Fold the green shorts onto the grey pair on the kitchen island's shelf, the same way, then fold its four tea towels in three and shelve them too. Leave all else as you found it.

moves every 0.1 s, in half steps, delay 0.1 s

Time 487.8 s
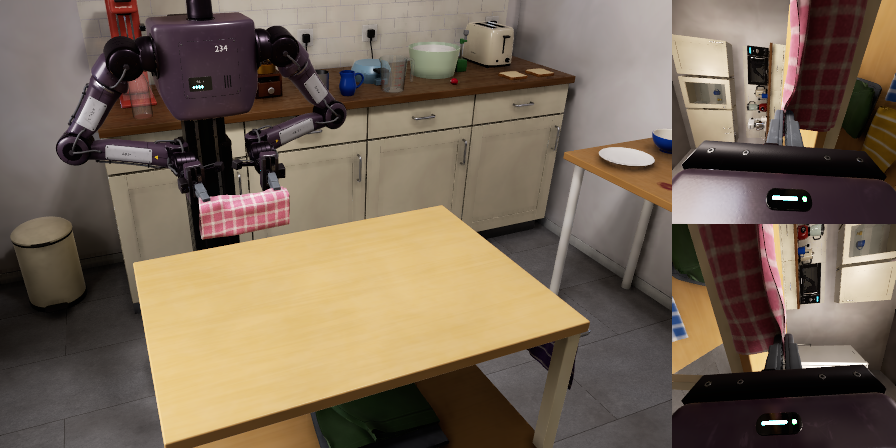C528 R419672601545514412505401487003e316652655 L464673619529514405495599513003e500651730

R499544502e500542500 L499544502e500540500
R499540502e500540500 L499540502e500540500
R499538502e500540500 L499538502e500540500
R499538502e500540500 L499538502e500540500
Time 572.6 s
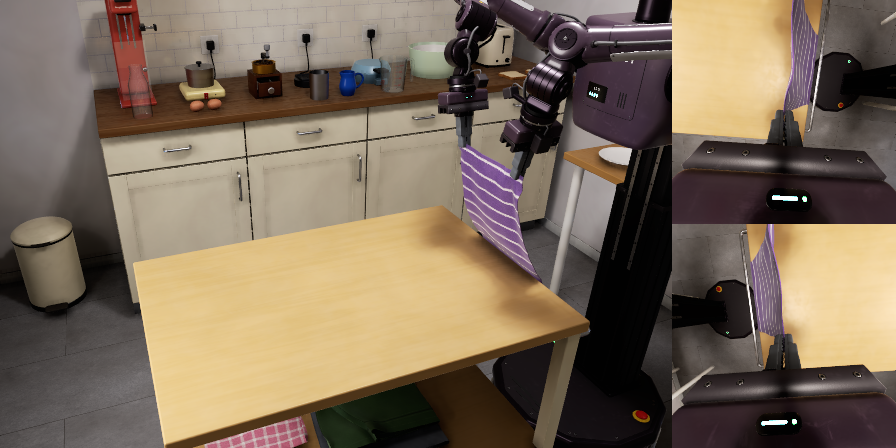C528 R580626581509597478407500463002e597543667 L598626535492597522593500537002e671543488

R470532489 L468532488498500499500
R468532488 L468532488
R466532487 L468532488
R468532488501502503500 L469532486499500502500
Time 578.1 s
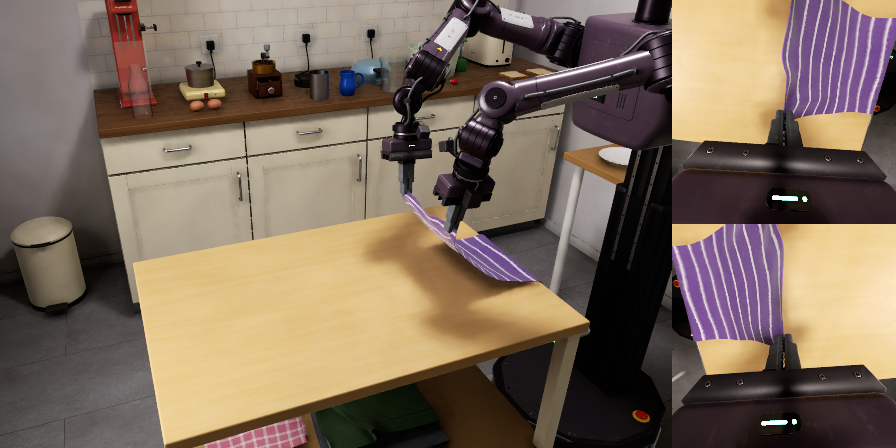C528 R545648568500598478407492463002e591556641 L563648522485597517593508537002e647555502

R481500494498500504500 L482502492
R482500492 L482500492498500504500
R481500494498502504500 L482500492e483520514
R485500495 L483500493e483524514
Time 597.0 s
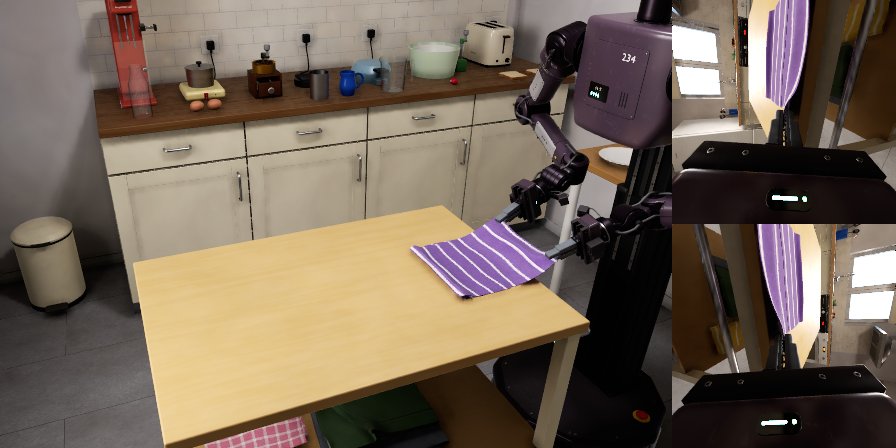C528 R613683597420537454465407486002e661635699 L631683550409537479534593513002e735634509

B491500500
L502498501 B476500500
L507496503500500500500 B461501500
B454501500
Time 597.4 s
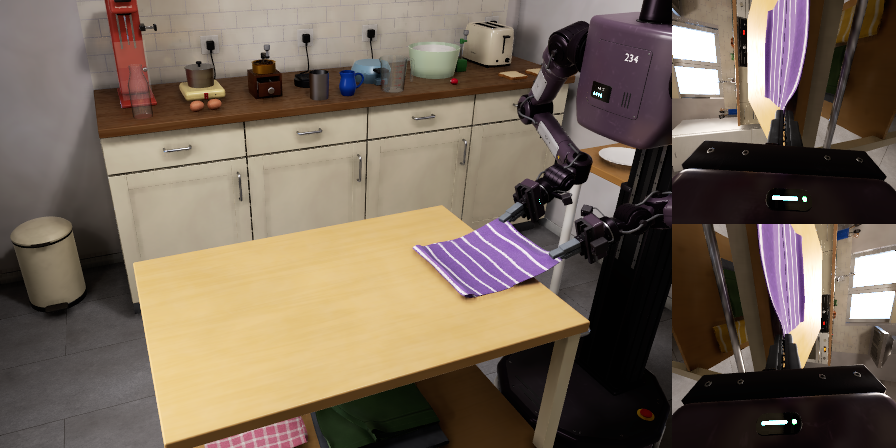C528 R624683601420538454465407486002e670635702 L642683555409537479535593514002e744634512

L510496502 B455501500
B464500500
B480500500
hold
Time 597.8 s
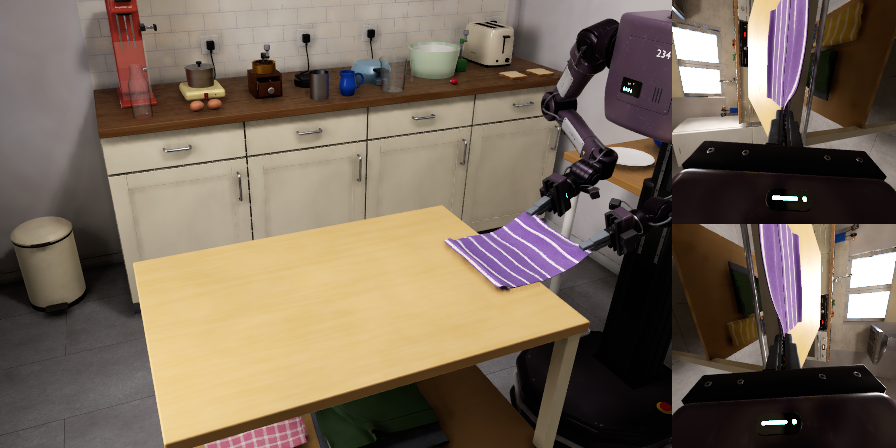C528 R639683607419537454466407486002e684635708 L657682560409536479534593513002e758634517

hold
hold
hold
hold
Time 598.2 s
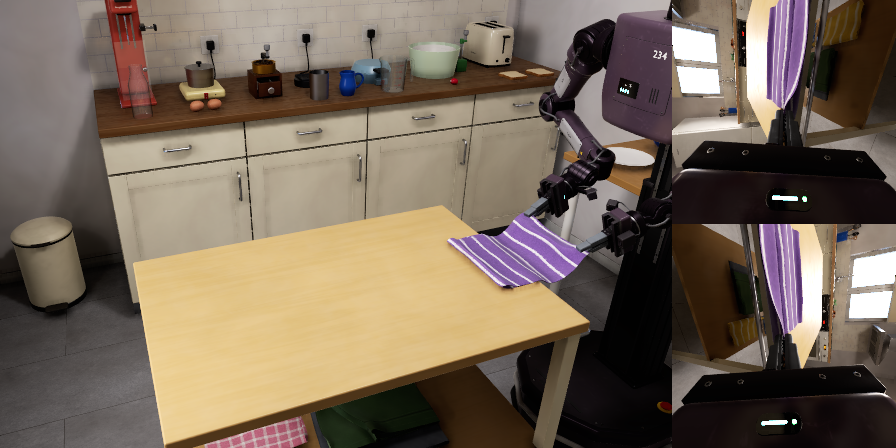C528 R636683606420538454465407486002e684635707 L654683559409537479535593514002e758634517

hold
hold
hold
hold
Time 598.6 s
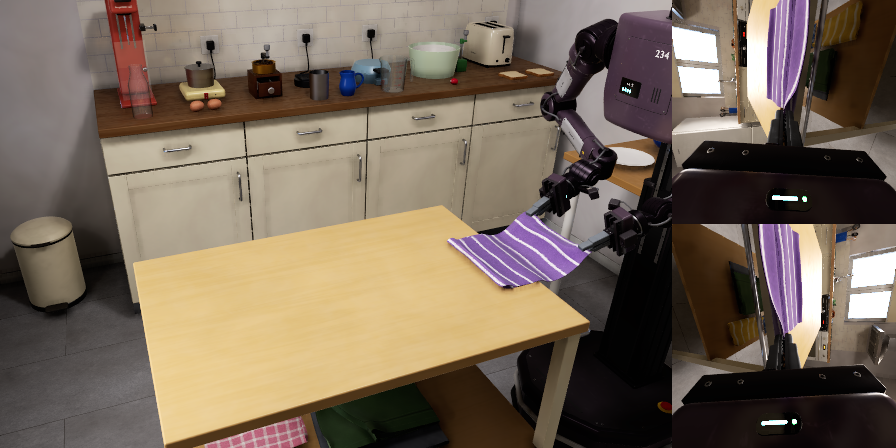C528 R637683606420537454465407486002e684635707 L655683559409537479535593514002e758634517

hold
hold
R499490502502500496500 L501490503502500494500
R496478500504500491500 L497480501504500491500
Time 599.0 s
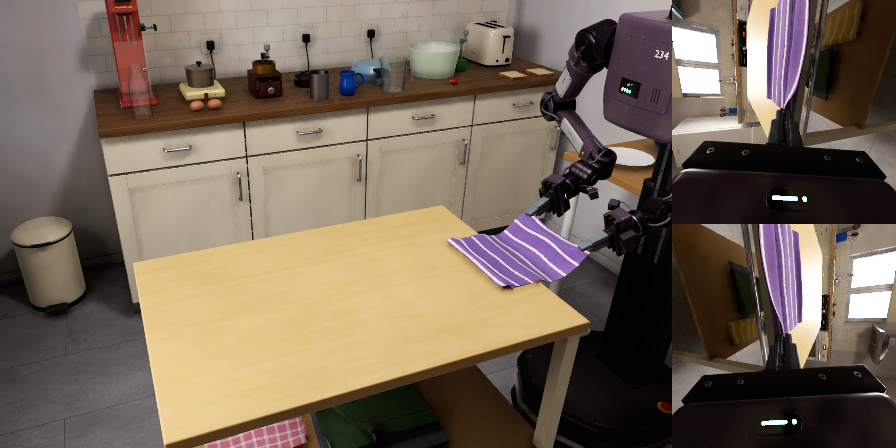C528 R636682606420538454464408486002e684635708 L655682559410539480536592514002e758634517

R486470496506500485500 L486472496505500485500
R475466491506500481500 L475466491506500481500
R468466488507500479500 L470466489508500482500
R466468487508498482500 L466468487508500482500
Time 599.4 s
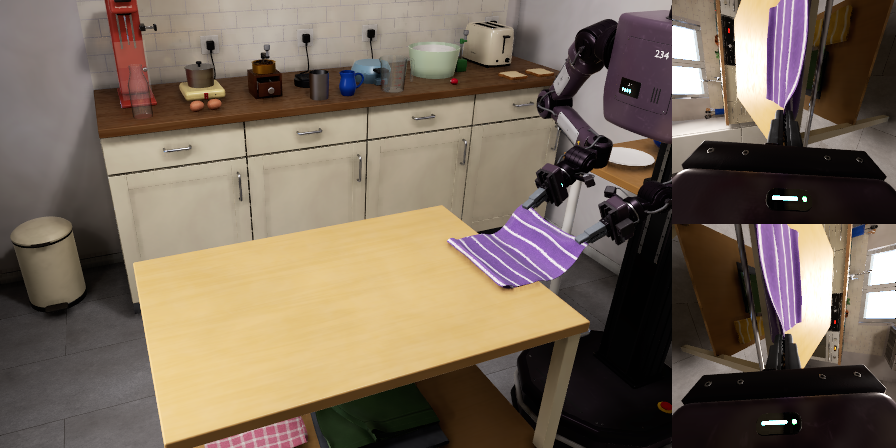C528 R631676604426551456452414481002e680634709 L650676558416551482548586519002e756633514

R466468487507500483500 L466468487508500482500
R466470487506500481500 L466468487508500482500
R467474486507500479500 L464472487508500482500
R465478485509500480500 L462478488507500479500
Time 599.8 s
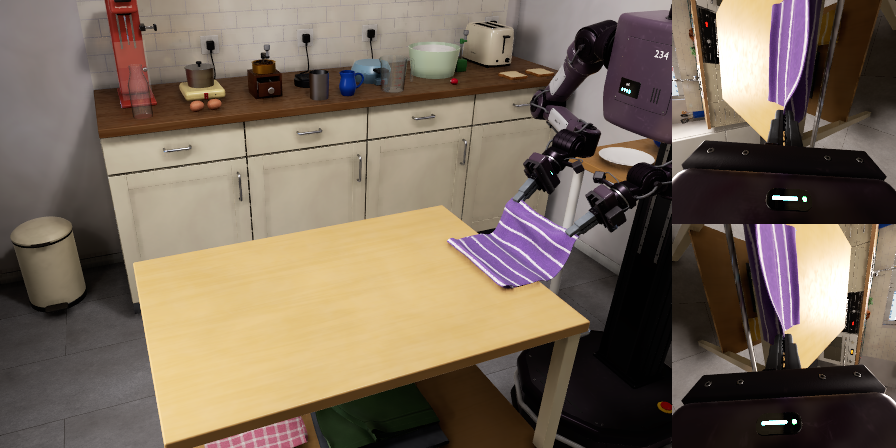C528 R622669601435565460439424476002e674636706 L640669554425565486561576524002e750634511

R463480484510500478500 L461482490508500477500
R461484483512502477500 L462484488509498475500e497536551
R461486485513502475500 L463486484507498475500e505568618
R462488488513502475500 L467490481508498473500
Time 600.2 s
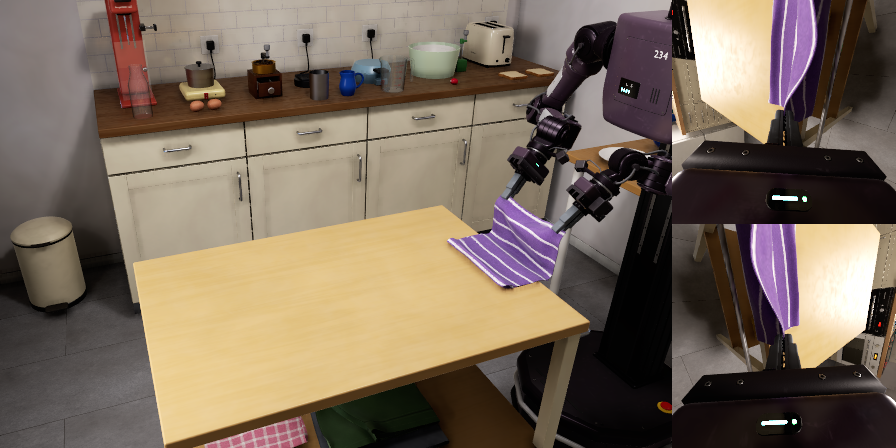C528 R614666597446577466428437471002e676643696 L632666551437577488572563528002e747642523

R465498491513502475500 L467498481508498471500
R462504488512502472500 L465506485508498471500
R463514486513502471500 L463512486510500472500
R467518486513500471500 L464518487512500472500
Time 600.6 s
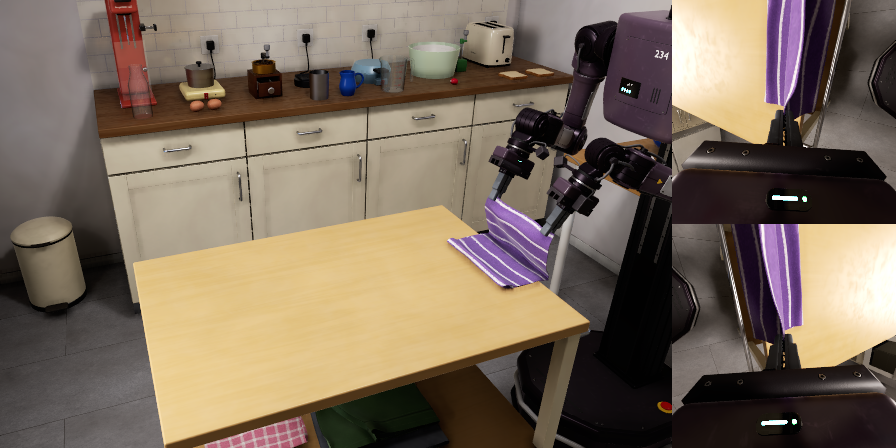C528 R604668594466591476415460467002e682652669 L623668547459591495585541534002e732652550

R470518489512500472500 L467520490513500471500
R472518488510500472500 L472520490511500470500
R472522488511500470500 L474520491510500472500
R474524489511500470500 L474524491510500472500
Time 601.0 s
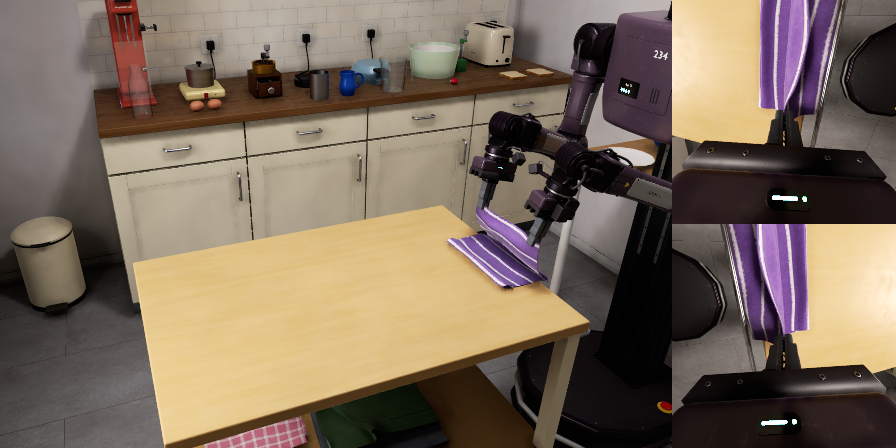C528 R599672591485597483409480464002e674651651 L617672545477597503591520536002e713651556

R475526491512500472500 L476526490511500470500
R477528492513500471500 L478526490511500470500
R479528493513500471500 L479528493512500472500
R482528492510500472500 L481528494512500472500
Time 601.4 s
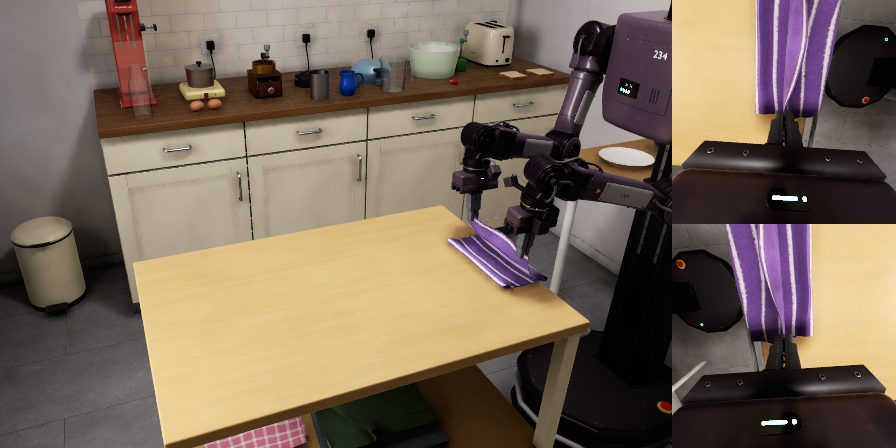C528 R593679589508599492407505463002e663646640 L611679543500599512593495536002e697646556

R483528493510500472500 L483528493510500472500
R483528493512500472500 L483528493510500472500
R485528495512500472500 L485528494510500472500
R485528495510500472500 L487528494510500472500
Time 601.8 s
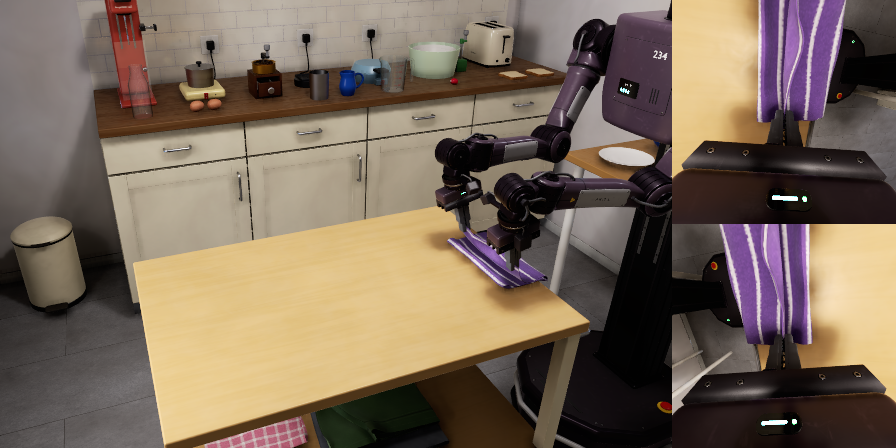C528 R589686588530595501411529465002e651638632 L607685541523595520589471535002e683638553

R488522497509500475500 L489524495508500477500
R494514498507500483500 L494516498507500483500
R500506500503500493500 L500506500
R504500502 L504498502501500498500
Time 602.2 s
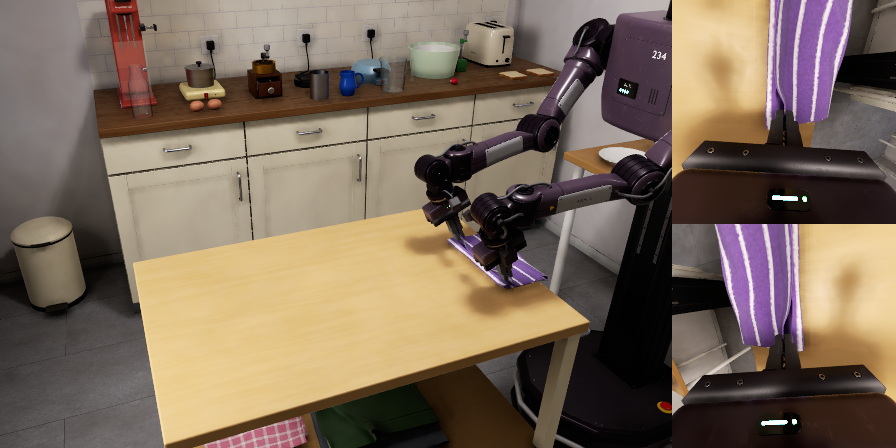C528 R586690586543590506416542466002e642630627 L605690540535590525585458533002e674630549

hold
hold
hold
hold
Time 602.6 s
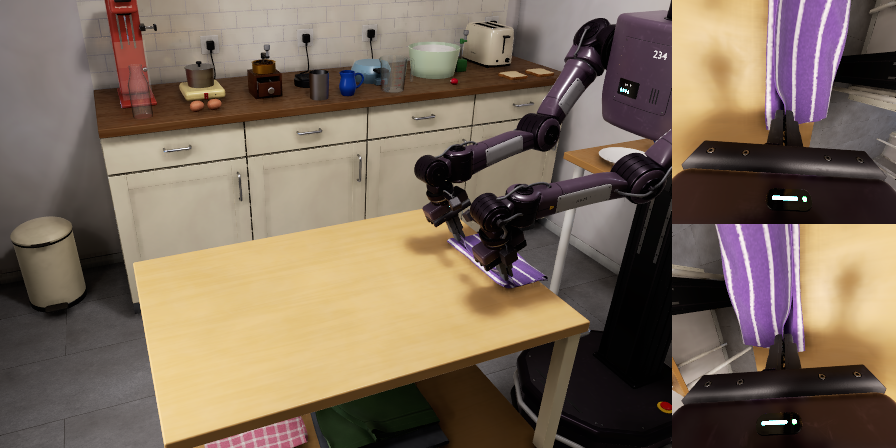C528 R587690587543590505416542466002e643630627 L605689540535590525584458533002e674630549

hold
hold
hold
R506494502503502499510 L506494502500498500510
R506490502502502501524 L506490502499498502524
